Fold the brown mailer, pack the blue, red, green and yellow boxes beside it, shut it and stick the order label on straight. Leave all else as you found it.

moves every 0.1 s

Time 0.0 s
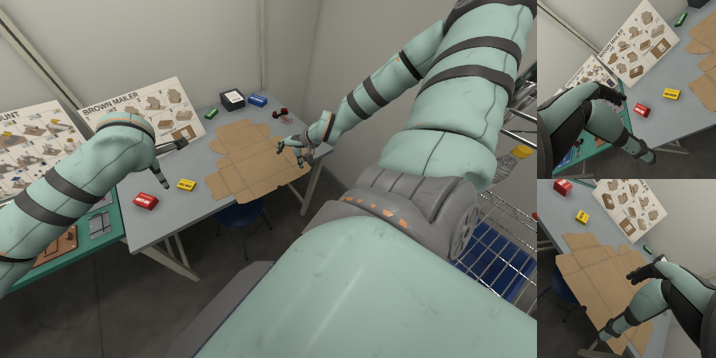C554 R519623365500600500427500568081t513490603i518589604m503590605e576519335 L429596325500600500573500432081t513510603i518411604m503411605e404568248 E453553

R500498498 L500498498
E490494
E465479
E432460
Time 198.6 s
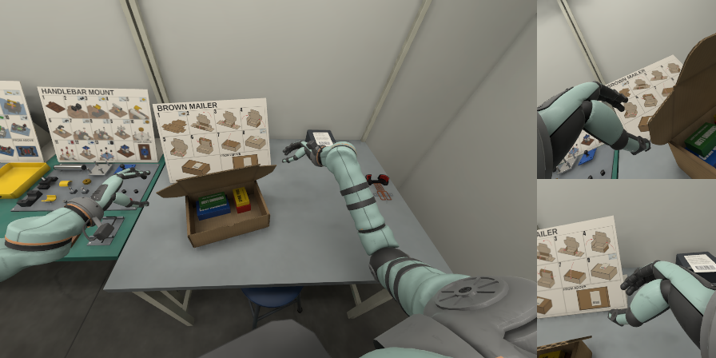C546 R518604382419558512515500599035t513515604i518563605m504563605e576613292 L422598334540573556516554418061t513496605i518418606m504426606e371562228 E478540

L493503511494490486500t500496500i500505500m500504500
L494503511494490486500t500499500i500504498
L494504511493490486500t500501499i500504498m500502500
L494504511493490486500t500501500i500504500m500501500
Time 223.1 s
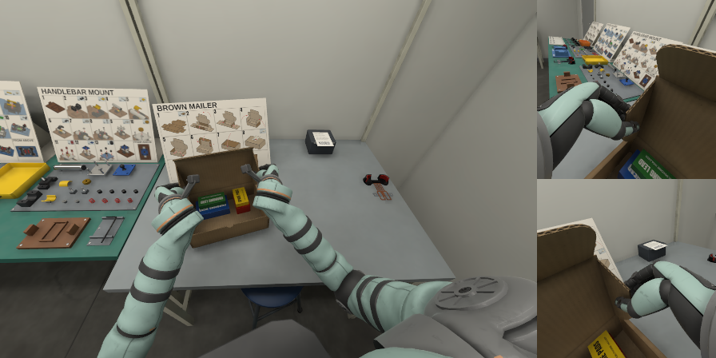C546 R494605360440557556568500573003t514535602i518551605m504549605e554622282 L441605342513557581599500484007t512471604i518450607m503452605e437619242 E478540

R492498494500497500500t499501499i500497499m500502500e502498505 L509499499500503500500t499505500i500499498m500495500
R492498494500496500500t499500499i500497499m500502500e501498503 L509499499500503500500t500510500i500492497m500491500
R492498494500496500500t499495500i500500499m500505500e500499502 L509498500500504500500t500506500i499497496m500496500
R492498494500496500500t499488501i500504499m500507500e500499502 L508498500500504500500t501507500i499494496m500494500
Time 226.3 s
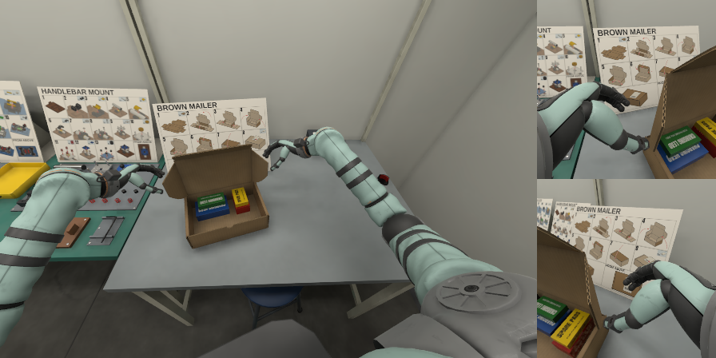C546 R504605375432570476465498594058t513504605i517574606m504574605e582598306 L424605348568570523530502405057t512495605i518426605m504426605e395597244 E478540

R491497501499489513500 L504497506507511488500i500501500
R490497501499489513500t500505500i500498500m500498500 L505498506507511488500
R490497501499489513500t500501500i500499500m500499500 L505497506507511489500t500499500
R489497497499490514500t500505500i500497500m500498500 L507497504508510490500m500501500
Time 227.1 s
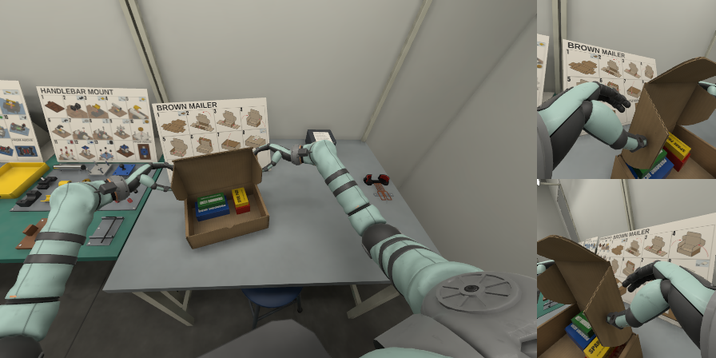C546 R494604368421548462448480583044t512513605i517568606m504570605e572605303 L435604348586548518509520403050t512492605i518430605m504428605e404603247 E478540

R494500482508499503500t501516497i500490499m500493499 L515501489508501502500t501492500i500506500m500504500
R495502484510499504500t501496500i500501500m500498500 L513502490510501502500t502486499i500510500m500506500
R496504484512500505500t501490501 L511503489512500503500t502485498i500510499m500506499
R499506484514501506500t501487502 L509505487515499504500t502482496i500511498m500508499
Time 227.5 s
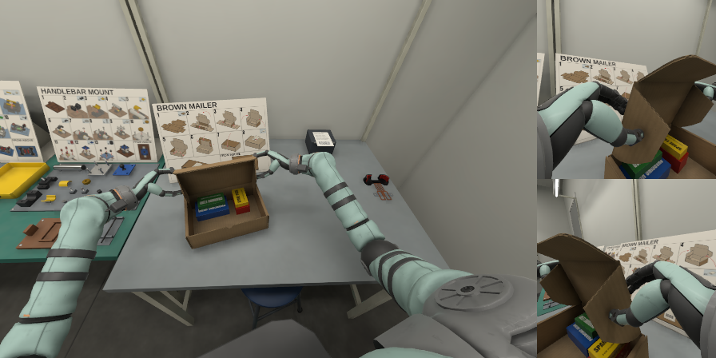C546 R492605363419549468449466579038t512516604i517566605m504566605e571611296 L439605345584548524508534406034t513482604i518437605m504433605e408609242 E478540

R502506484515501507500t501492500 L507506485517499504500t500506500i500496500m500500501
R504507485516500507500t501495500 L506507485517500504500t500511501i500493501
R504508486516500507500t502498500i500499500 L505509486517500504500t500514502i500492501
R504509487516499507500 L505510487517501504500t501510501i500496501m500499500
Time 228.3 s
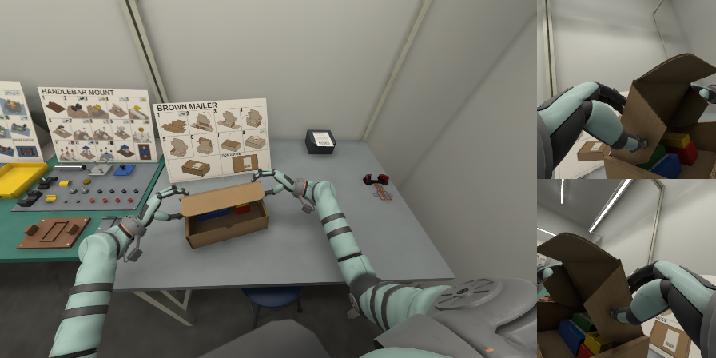C546 R495614353410543489458423547028t512522603i518563605m504562604e563622279 L443614335577543546494577437047t512492605i518432606m504434605e421620231 E478540

R504508494514494498500t501508498i500490498m500495499 L501507493510506510500t502478497i500510499m500506499
R502504497508496498500t501501500i500493499m500497500 L500503496506504506500t502477496i500512498m500506499
R501500498t500497502i500495500m500499501 Lt500506500i500497500m500496500
Rt500497501i500497500m500500501 L501499499t500514502i500494501m500494501
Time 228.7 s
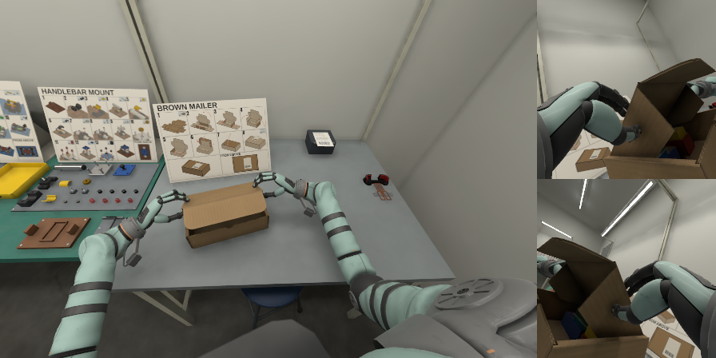C546 R496616352412546490454419537024t512523604i518560605m504559605e563622280 L443616334576546546486581443031t512480604i518437605m504436605e421620231 E478540

Rm500499501 Lt500517502i500493501
Ri500497500 Lt501511500i500498500
Lt501507500
Rt501499501
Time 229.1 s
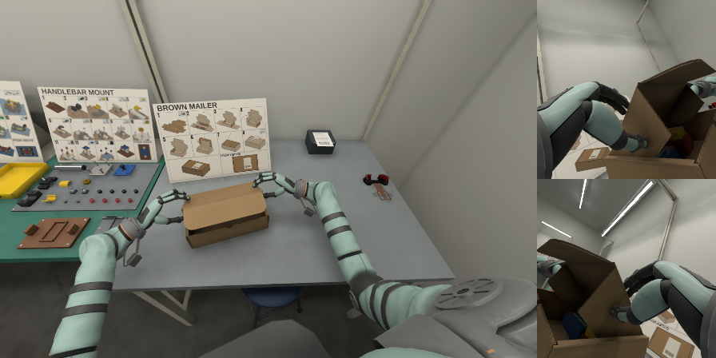C546 R496616352412546490454419537025t512521604i518559605m504558605e563622280 L443616334576546546486581443048t512493604i518433605m504433605e421620232 E478540

Lt501501500
Rt501499501i500498500 Lt501498500
Rt501499500i500499500 Lt501497500
R500499499500499499500 Lt501498500i500498500m500498500
R500497499496496495500t501497500i500501500m500503500 L500500498503500500500t501498500
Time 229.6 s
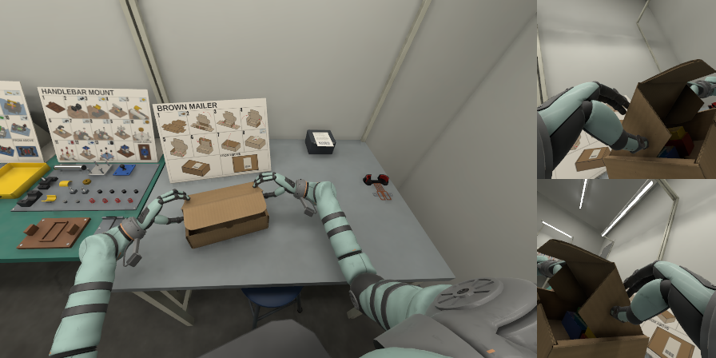C546 R496616352412546489453420537026t512520604i518560606m504558605e564622280 L443616334576546546486581443049t512494604i518433605m504432605e421620232 E478540

R501495499492492490500m500502500 L499501497505500499500t501500500i500496500m500496500e501501500
R501493500491491488500t501493501i500506500m500508500 L499502497506500499500t501500500
R501493500491491488500t501498500i500502499m500502500 L500503498506500499500t501501500i500497500m500497500
R501493500491490488500t501493500i500506499m500506500 L500503498505500499500t501503500i500497500m500497500
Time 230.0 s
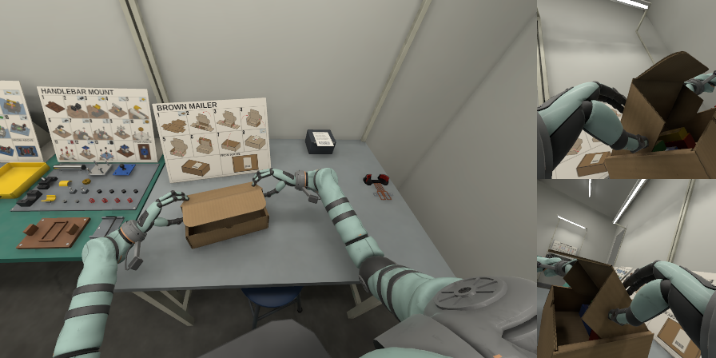C546 R497615351422556474438432539036t512516605i518564606m504563605e570616289 L442617333577542549486585449052t513493604i518429605m504429605e422620231 E478540

R501493500491490488500t500498500i500502500m500501500 L501503498505500498500
R501493500491491488500t500494500i500507500m500506500 L501504499505500498500t501505500i500496500m500496500
R501493500490493487500t500498500i500501500m500502500 L501504499504500499500t500505500
R500492499489497487500t500493500i500506500m500507500 L501503499i500498500
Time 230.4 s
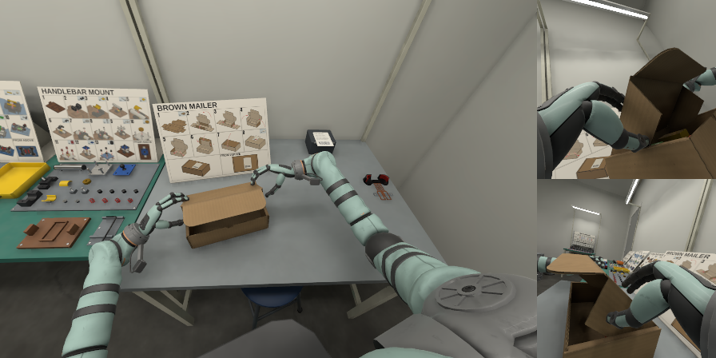C546 R498613351438564455421451538045t512511605i518569605m504568605e574607300 L442619333578536552489589456057t515494605i518423605m504425605e425621233 E478540

R499491498489501488500t500498500i500501500m500502500 L501502500501500500500t498508499
R499491498488504488500t500493500i500506500m500507500 Lt498510499i500501500
R498491498488505488500t500498500i500502500m500503500 Lt497511499
R498492497488506488500t500494500i500506500m500506500e505489508 Lt496511499i500502500
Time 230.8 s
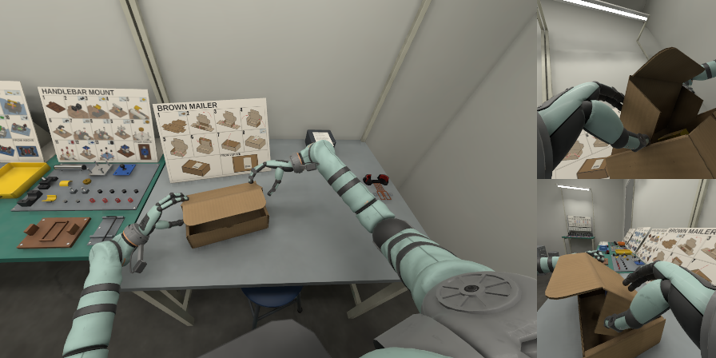C546 R498610350450566444415475546055t512506605i518573605m504573606e578601306 L442619333578535552489589457057t515493605i518422605m504424605e425621233 E478540

R498492497488506488500t500497500i500503500m500503500 Lt496512499
R498492497488506488500t500495500i500505500m500505500 Lt495513499i500503501
R498492497488507488500 Lt495513498
R498491497488507488500t500496500i500504500m500504500 Lt494514498
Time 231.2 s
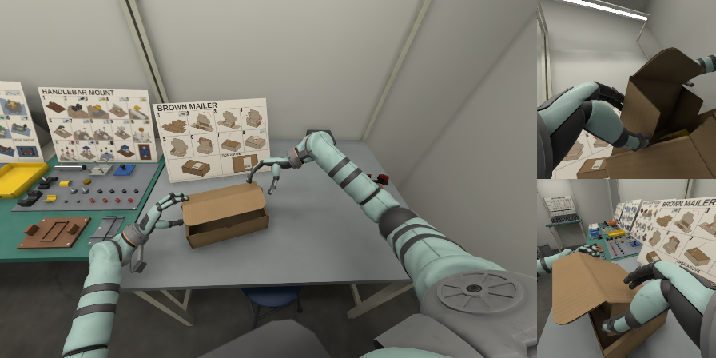C546 R497606349457563436419504558066t512500605i518579605m503579606e581595310 L442619333578535552489589457058t515494605i518423606m504424605e424621233 E478540

R498492497488506489500t500497500i500503500m500503500 Lt494515497i500503500
R495492496490507489500t500496500i500503500m500503500 Lt496509499i501500500
R492493495492510488500t500497500i500503500m500503500 Lt498498500i500503500m500503500
R488495492496513490500 Lt498490500i500507501m500505500
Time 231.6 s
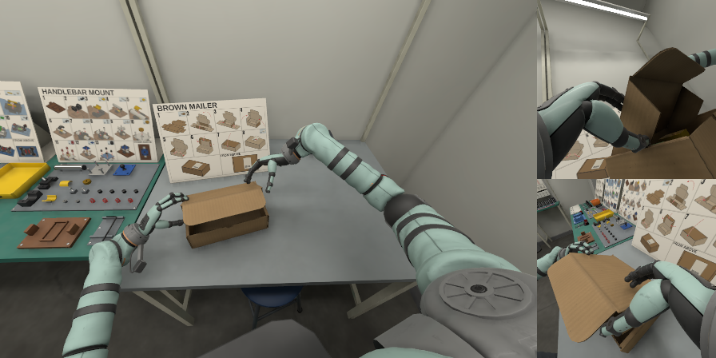C546 R495604347460560431429527565075t512495605i518583605m503583606e582588314 L442619333578535552489589456057t515493605i518422606m504425605e424621233 E478540

R484496489501514492500t500498500i500502500m500502500 Lt498487499i500511500m500505499
R481497487505515493500 Lt499494499i500507500m500502499
R479498485507515494500m500502500e497500501 Lt500496499i500508499m500504499
R479498485507515494500e493502502 Lm500505500
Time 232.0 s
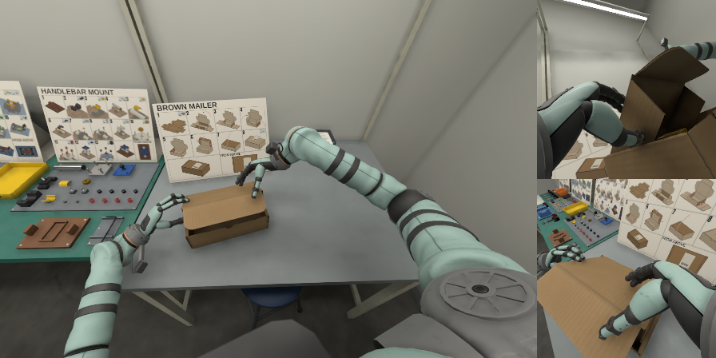C546 R486603342453568444449530580079t512494604i518585605m503585606e583586314 L443620333578535552489589457044t513485604i518427605m504429604e425621233 E478540

R479498486507516494500t501499500i500501500 Lt501500500i500505500
R479499486507516495500 Lt500501500m500502500
R479500486508515495500t501500500i500499500m500501500 Lt500502500i500502500m500501500
R484502488511512497500t500506501i499496501m500499500 Lt500503500
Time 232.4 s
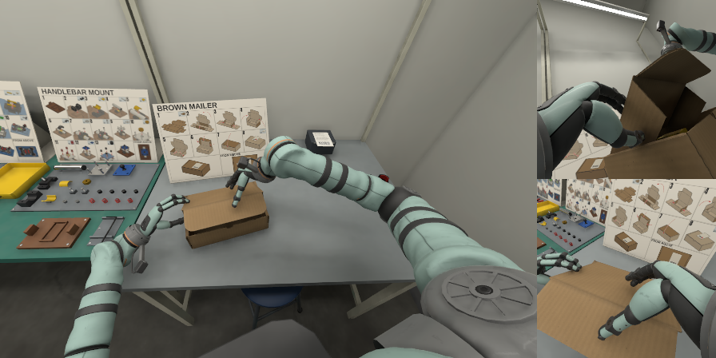C546 R477604337448578464472524593080t513493604i518586605m503586606e577586317 L443620333578535552489589457042t512485604i518428605m504432605e425621233 E478540

R490505491515508499500t500502500i500499500
R496507492517504501500t500502500i500499500m500500499
R500509494517502502500t500507501i500495501m500498500 Lt501502500i500501500m500500501
R501509496517501503500t499503500i500496500m500496500
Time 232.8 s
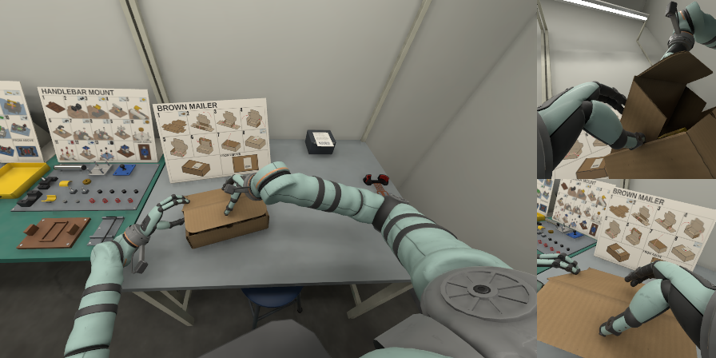C546 R474607334445583489480500598075t513497605i518582606m503585605e575593313 L443620333578535552489589457045t512488604i518429605m504432605e425621233 E478540

R500509498518501504500t499501500i500501500m500499500 Lt501508500i500496500m500492500
R500508500518501504500t499508501i500498500m500498500
R500508500517501504500t500514501i500494501m500496500 Lt501506500i500499500m500496499
R499507501516502505500t500521501i500489501m500494500 Lt501510500i500498500m500497500
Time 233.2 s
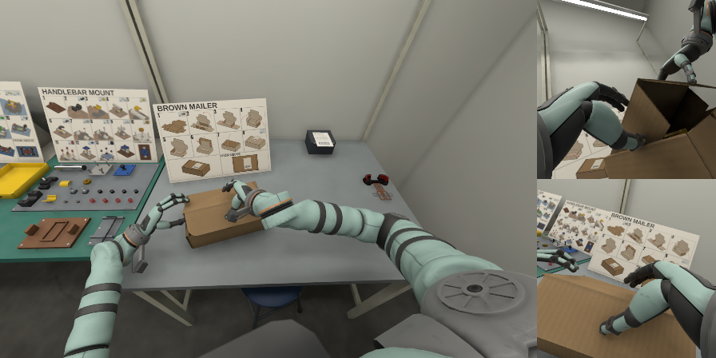C546 R474611335440580511482474595068t514499605i518578607m503581605e577600307 L442620333578535552489590457052t512490604i518426605m504425605e425621233 E478540

R499505503515502505500t499516500i500493500m500496500 Lt501511500
R499504504514502504500t499508500i500499499m500499500 Lt501513500
R498505504513502504500t499500500i500505499m500502500 Lt502513500
R499507503514502505500e503509489 Lt502514499
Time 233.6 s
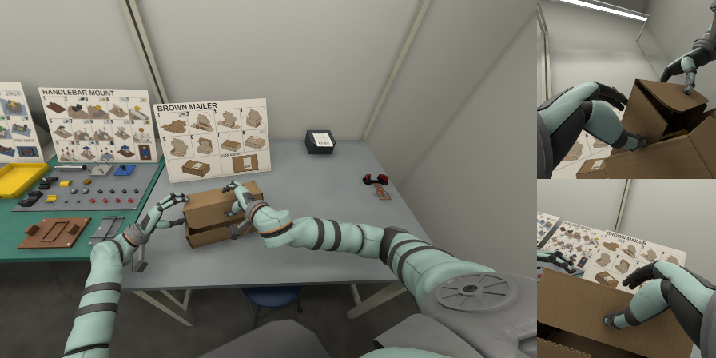C546 R473612337435571528487454588057t514507605i518574606m503578605e578606301 L442619333578535552489590457055t512492605i518424605m504424605e425621234 E478540

R499508502514501505500 Lt502515498
R499505502509501503500 Lt502516498
Lt502517498
Lt502518498
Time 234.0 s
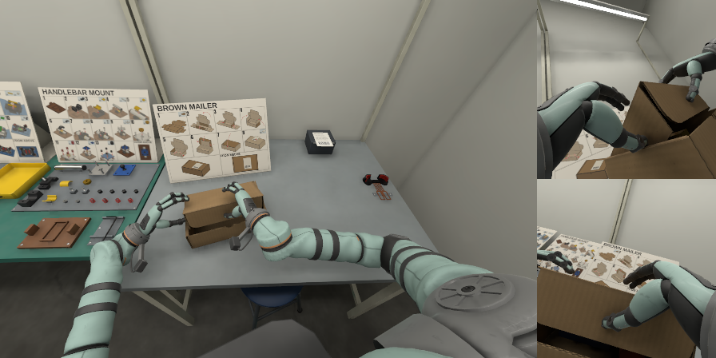C546 R473613337432564537491442581062t515504605i518577606m503580605e579608298 L442619334578535552488590457056t512492605i518424605m504424605e424621234 E478540

Lt502519497
Lt502519497
Lt502520496
Lt502521496
hold
Lt502522496
Lt502522495
hold
Lt503522494
Lt503523495
Lt504521495
Lt505516496
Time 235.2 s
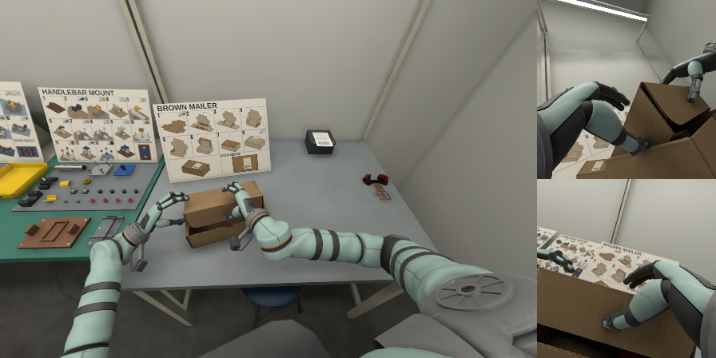C546 R473613337432563538491442581062t515503605i518577606m503580605e579608298 L442619334578535552488590457058t513494604i518424605m504424605e424620234 E478540

Lt504516496
Lt504519496
Lt504517497
Lt503517497
hold
hold
hold
Lt502517497
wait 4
Lt501517498
hold
hold
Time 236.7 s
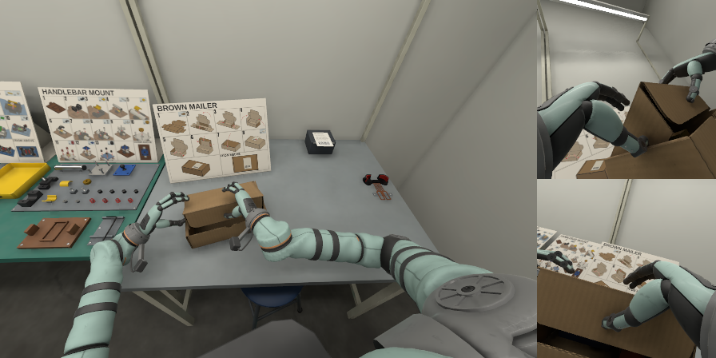C546 R473613337432563538491442581062t514503605i518577606m503580605e579608298 L442619333578535552489590457057t514494603i518424605m504424605e424621234 E478540

hold
R500501502500500500500
Lt501518497
Lt501515497
Lt501516497
hold
hold
Lt500516498
Lt500519497
Lt500515498
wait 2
Lt500517497
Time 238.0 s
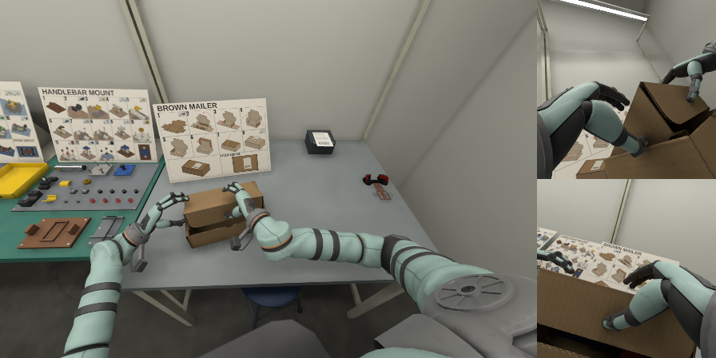C546 R473613337432563537491442581062t514503605i518577606m503580605e579608298 L442619333578535552489590457057t514494603i518424605m504424605e424621234 E478540

R499501501 Lt499518497
R500504500501501500500
R501508498501502500500t499504500i500499500m500499500
R501512496 L500503498
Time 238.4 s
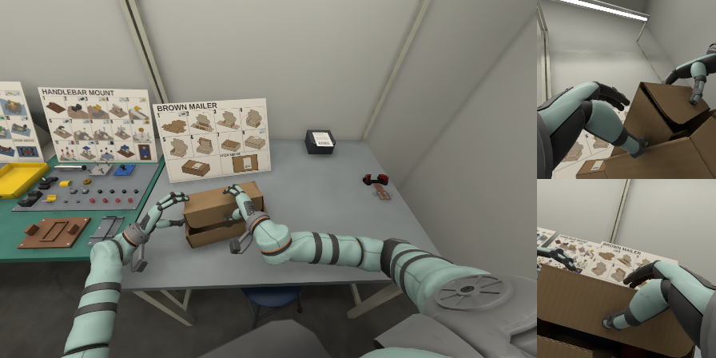C546 R473615336432563538492442581061t515504605i518576606m503579605e579609296 L442619333578535552489590457058t514494602i518424605m504424605e424621234 E478540

R501514495500502499500i500498500m500498500
R501512495496502498500t498503500i500498500m500498500
R502510495491501497500i500498500m500497500
R502507496488500496500
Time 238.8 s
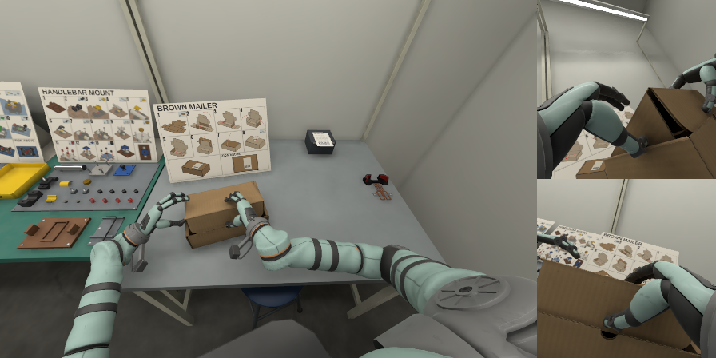C546 R474621333435568534492449586059t513506605i518574606m504580605e579611293 L442619333578535552489590457057t513494602i518424605m504424605e425621234 E478540

R501505497486500495500t500504500e497496508
R501504496485500494500e496494510
R501503495484499495500i500499500
R501503495485498496500
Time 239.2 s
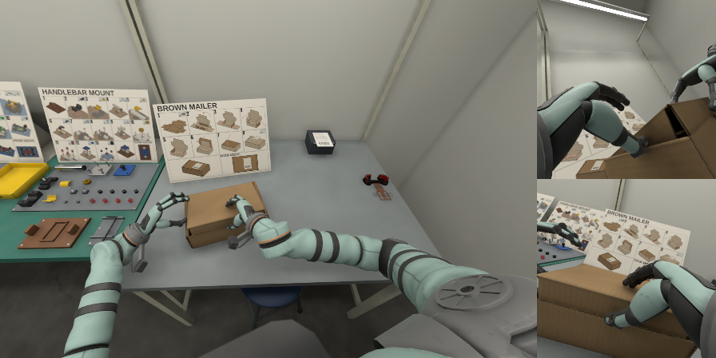C546 R475623331440578517488470595055t513509605i518573606m504581605e578610296 L442619333578535552489590457058t514494602i518424605m504424605e425621234 E478540

R502504494488498496500
R502507494492498497500t500503499i500498500m499493500
R501510494495498499500t500504499i500497500
R501507496497499500500t500505499i500496500m499491500
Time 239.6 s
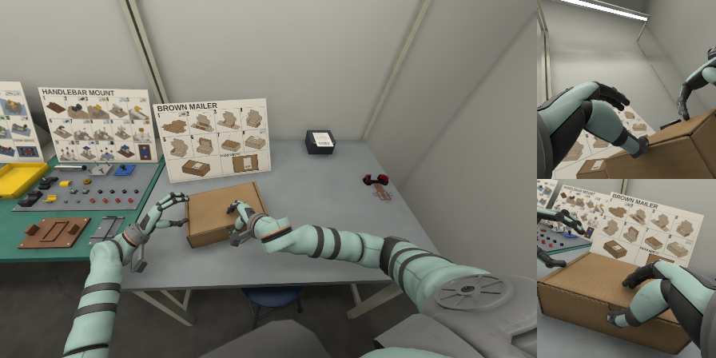C546 R476626329442581507484481597050t513512605i518571606m504578605e578609297 L442619333578535552489590457058t514495602i518424605m504424605e425621234 E478540

Rt500507499i500494499m499491500
R500500499t499495500i500501499m499493500
Rm499493500
R500499499i500503500m499493500 L500501499t499509500m500501500
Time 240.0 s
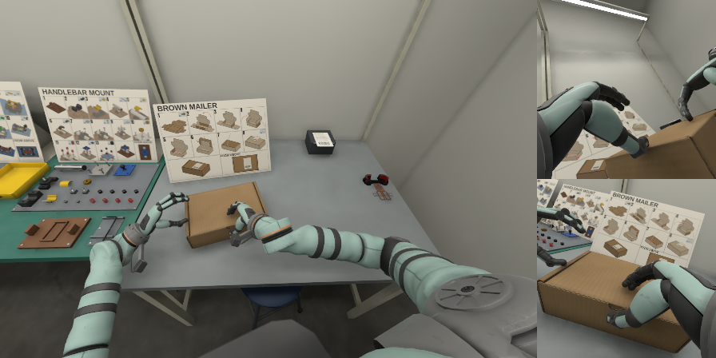C546 R476627329442581507484481597049t513511604i518570605m504575605e579609297 L442619333578535552489589457058t514495602i518424605m504424605e425621233 E478540

R502489496500501499500 L497492497499500501500t499502502i499503500
R506477494502503498500t500499500i500499500m499496500e498499503 L494481494499499503500t499494502i499507500m500504500
R516473506505505496500 L493475495497499507500t500484501i500511500m500506499
R527475522508507495500t500501500 L493477498495499511500t501483500i500510500m500506500
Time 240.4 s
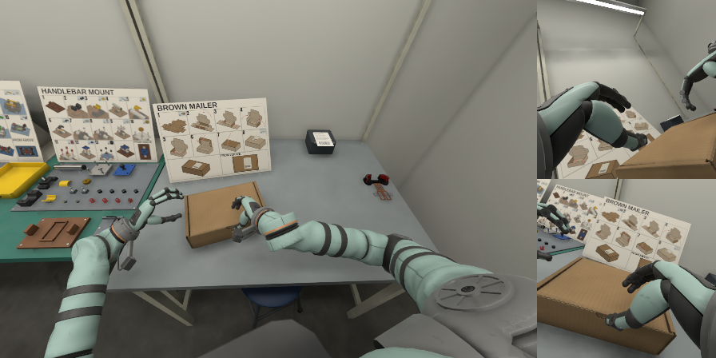C546 R482618330446583514489477597049t512508604i518570605m503569605e580607298 L440612332574544551482586453044t513487605i518433605m504429605e420620230 E478540

R532478531509509494500i500499500 L494480501494498512500t500503500i500499500m500503500
R534480534509509494500t500502500i500498500m500499500e516484508 L495481503494497512500t500502500i500501500m500502500
R534480534509509493500t500505500i500497500m500498500e517481509 L495482503494497513500t499504500i500498500m500503500
R533480534510510493500t500502500i500498500m500499500e515482507 L495483502493498513500t500499500i500502500m500502500
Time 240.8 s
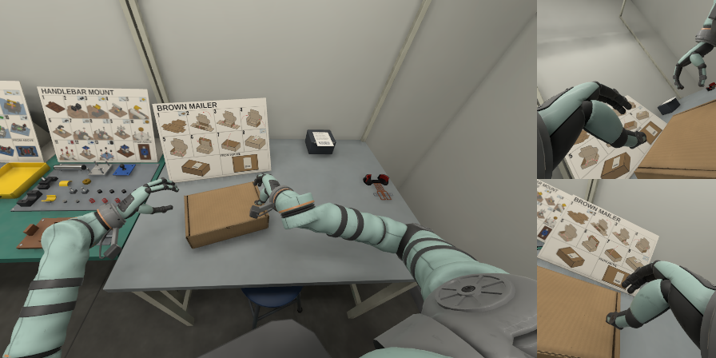C546 R497609346458585532499465594044t512511604i518568605m503568605e587601301 L437605333561562549468576444042t513488605i518434605m504432605e409615230 E478540

R533481535510510494500t500505500i500497500m500498500e515483506 L495483502493498513500m499500500
R534483535509509493500t501500500i500500501m501500500e515483505 L495482502494498513500t500493499i500505499m500501500
R534484536509509493500t500499500i500500501m500499500e513484504 L495482502494498513500t500496500i500504500m500504500
R533485536510510494500t500499500i500499500m500499500e511484504 L496483503493498513500t500495500i500505500m500505500
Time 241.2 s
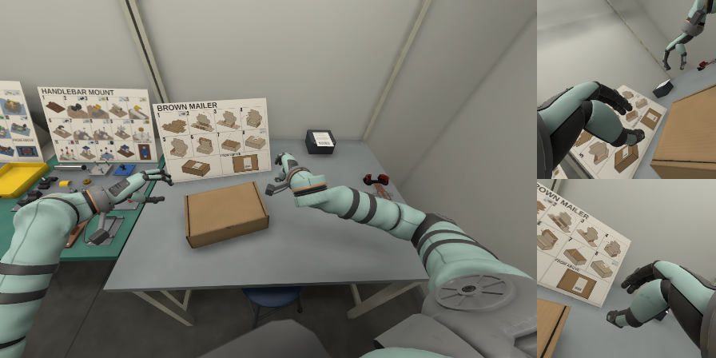C546 R512602363471583548507451587042t513512604i518567606m503567605e594593303 L434598334546578543456562435034t513483604i517438605m503435605e398607234 E478540

R533486536510510494500 L496484503493499513500t500497500m500505500
R533487537510509493500t500502500m500498500 L495484502494499512500m500505500
R533487538510509493500t500505500i500497500 L497489500496499507500m501500500
R533488537510510493500t500501500i500499500e503488505 L499495499499499502500t500493498i500505499m500501499
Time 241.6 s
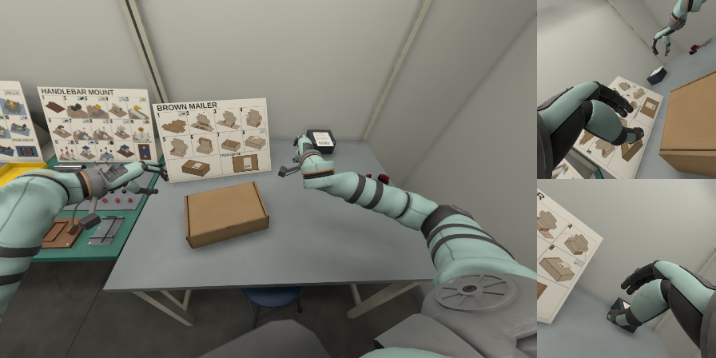C546 R528597381488577563514438577037t513515605i518564605m503565605e598586304 L432593335534586537449550430028t513480604i517441605m504439605e391597238 E478540

R532488537510510493500t500505500i500496500m500498500e501488507 Lt500499500i500501500m500501500
R532488537510510493500t500501500i500499500e498491507 Lt500493499i500504499m500503500
R532489537510510493500t500503500i500497500e496493507 Lt500503501i500498501m500500501
R532489538510509493500t500499500i501500500m500499500e494494508 Lm500501501
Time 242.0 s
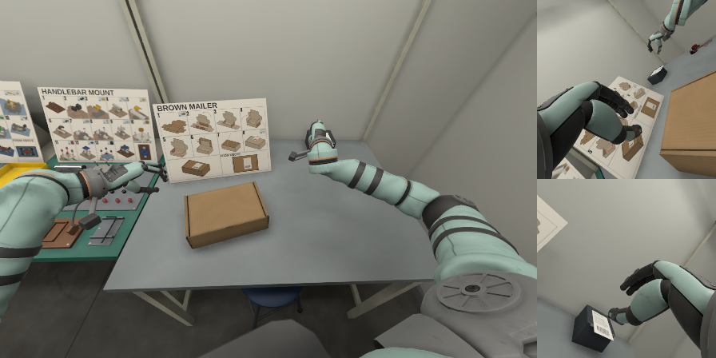C546 R543592399506567574517426565033t513517605i518562605m503563605e598582307 L432594335534586538450550430023t513477604i517443605m504440605e391597238 E478540

R532489537510509494500i500501500e492495510
R532489537510510494500t499500500i500500499m500498500e489496511 Lm500501500
R532489538510510493500t500501500i500499500e485496513
R531489537509509493500
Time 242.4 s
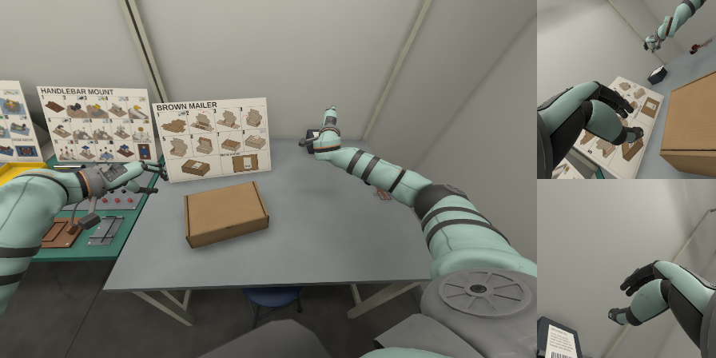C546 R558587416523554581518416551032t513517605i518562605m503562605e594579311 L432593335534586538449550430026t513480605i517441606m504441606e391597238 E478540

R526490530508507494500t500505499i500498500
R519492522506505496500t500501500i500499500
R510495511504503498500
hold
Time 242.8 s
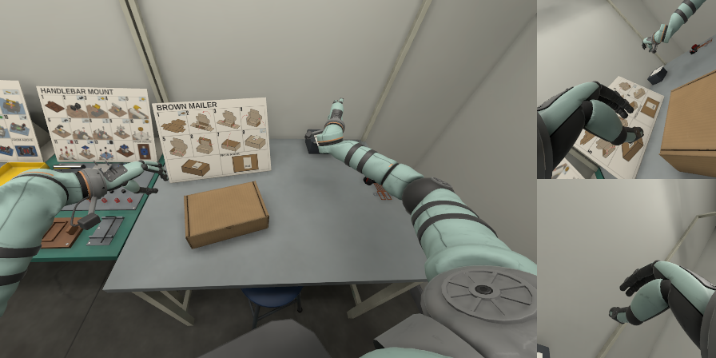C546 R565585425531547583517412544030t513518604i518561605m503561605e588578315 L432593335534586538449550430026t513480605i517441606m504441605e391597238 E478540

hold
hold
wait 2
R499501500e495507500 L500501499e495496500
R499508500499500500500e490529497 L500508499e488496499
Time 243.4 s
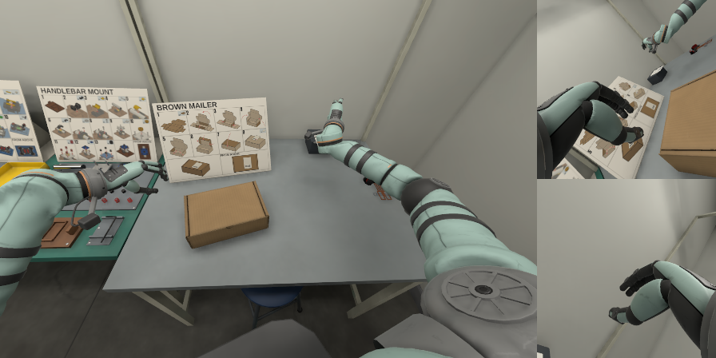C546 R565585425531546583516411543031t513518605i518561605m503561605e588579315 L432594335534586538449550430026t513480605i517441606m504441605e390596238 E478540

R498518499e485550494 L499517499499500500500e484502500
R499525499e481558493 L499524500e484508501
R500525500e478557493 L499524500e486510501
R501520499e478551495 L500520499e487510501
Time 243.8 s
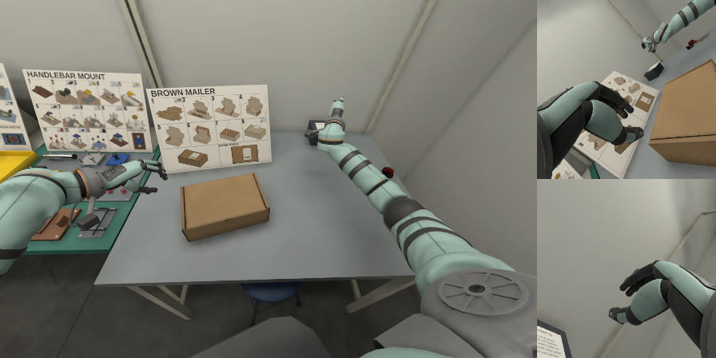C547 R566587422531548582517412545031t513518605i518561605m503561605e582594308 L433595332533587537449549429026t513480605i517441606m504441605e385591234 E478540

R501514497e477547496 L501515498e487509502
R501506497e475543498 L501508497e486506504
R501498497502501500500e476527499 L500500497501500500500e490499503
Re485510499 L500497498e496496501
